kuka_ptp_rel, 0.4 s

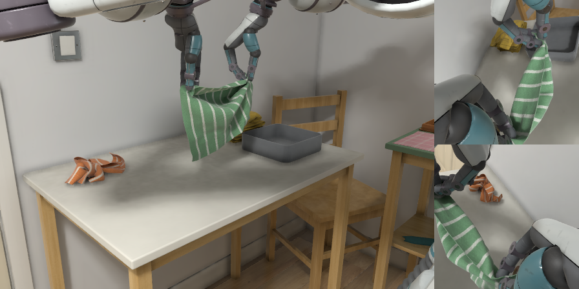R joints 98 60 -85 130 70 -79 54, 531 -173 285, -28 -9 -96, 92 27 -29, 0, tips 24 57 149, 33 71 154, 6 66 152. L joints 92 43 -77 121 73 -80 28, 556 43 286, -19 22 -96, -63 72 29, 0, tips 19 -56 150, 30 -68 154, 5 -67 155. Torso joints 526. Camera -117 753 439, 61 -73 -30, -77 -64 0

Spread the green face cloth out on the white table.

R: PTP_REL {A1 0.31, A2 0.68, A3 -1.63, A4 -0.66, A5 0.10, A6 1.42, A7 -0.89}
L: PTP_REL {A1 0.13, A2 -0.60, A3 -1.48, A4 -0.42, A5 -0.87, A6 1.09, A7 0.53}
